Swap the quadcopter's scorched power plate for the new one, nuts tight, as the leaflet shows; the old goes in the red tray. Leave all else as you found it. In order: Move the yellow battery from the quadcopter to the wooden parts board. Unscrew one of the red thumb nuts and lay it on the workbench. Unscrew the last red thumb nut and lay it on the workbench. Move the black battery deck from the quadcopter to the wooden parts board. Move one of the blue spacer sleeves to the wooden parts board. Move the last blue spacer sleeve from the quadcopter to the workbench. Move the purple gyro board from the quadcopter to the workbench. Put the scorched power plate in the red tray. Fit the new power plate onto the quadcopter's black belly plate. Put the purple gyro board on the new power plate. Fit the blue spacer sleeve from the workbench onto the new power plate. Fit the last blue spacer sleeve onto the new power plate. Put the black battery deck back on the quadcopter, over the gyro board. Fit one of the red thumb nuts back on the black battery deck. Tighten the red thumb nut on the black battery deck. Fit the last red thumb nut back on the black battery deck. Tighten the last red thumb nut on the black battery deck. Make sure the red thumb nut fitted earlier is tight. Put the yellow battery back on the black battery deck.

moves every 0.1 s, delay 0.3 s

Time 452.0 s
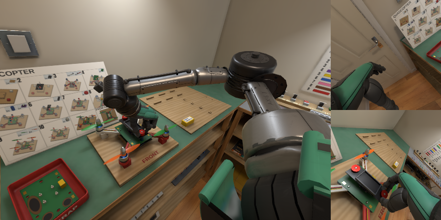C532 R487582349500600500564500577017t514531624i525562626m507564625r490540560l479541555e553519335 L384553243500600500571500429096t515512623i521394624m504394625r487393622l472396602e400547151 E454526

R501500499500520500500t506518494m499489496e489493499
R501499499500514500500t507519493i498492497r500501499
R501499499500508500500m500489496r499501499
Rt509519494e498497499
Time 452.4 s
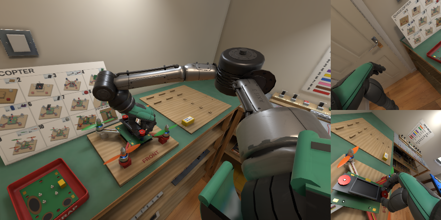C532 R487582349500600500588500548015t512532624i524560625m506565625r490541558l479541552e546518336 L384553243500600500570500429096t515512623i521394624m504394625r487393622l472396602e400547151 E454526

Rr499501499
hold
hold
Rt505509498i498496499m500494498
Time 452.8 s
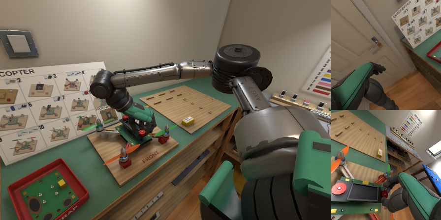C532 R487582349500600500594500535014t511533623i525560625m506564625r490542556l478541551e544516336 L384553243500600500571500429096t515512623i521394624m504394625r487393622l472396602e400547151 E454526

Rt500500499i500499500m500499500
Rt500499500i500501500m500501500
Rt500499500i500502500m500502500
Rt501499500i500502500m500502500
Rt501498500i500503500m500503500
Rt502493500i499508500m500505500r500499504l500499502
Rt503494501i499509500m500503500l501497503
